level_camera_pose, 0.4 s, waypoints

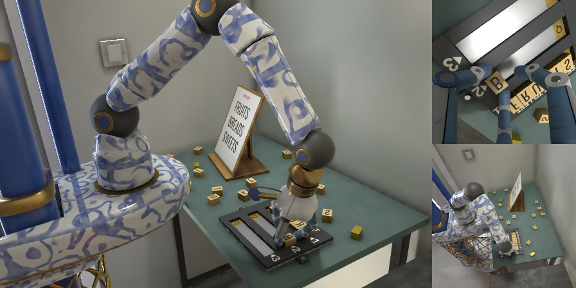R 122 488 657, -16 94 31, 58 -17 80, 38, tips 0 -28 146, 21 12 145, -24 14 147. Base. Camera 523, -3 36 93, 100 8 0
R531622414484594531558483580038t500500500i500500500m500500500 B500500500

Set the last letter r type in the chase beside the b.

R531618415485594531558483579042t500499500i501501500m497502500
